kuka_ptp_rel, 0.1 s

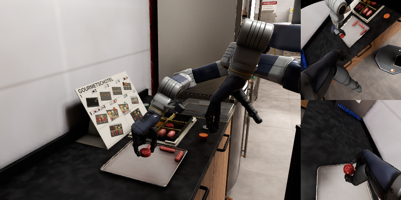R joints 18 70 -82 86 45 -68 44, 549 24 108, 0 0 -100, 91 42 0, 21, tips 15 21 124, 15 71 125, 6 44 69, -10 41 62, -22 39 56. L joints -61 97 58 125 -100 -114 -100, 303 186 272, -30 22 -93, -76 53 37, 96, tips 15 12 123, 21 -106 124, 4 -106 125, -13 -107 122, -28 -104 102. Torso joints 670. Base. Camera 567 792 549, -5 -95 -31, -100 6 -3

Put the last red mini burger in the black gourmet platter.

R: PTP_REL {A1 -0.06, A2 0.18, A3 -0.13, A4 -0.05, A5 0.14, A6 0.07, A7 0.12}
R: GRIP(6.4)
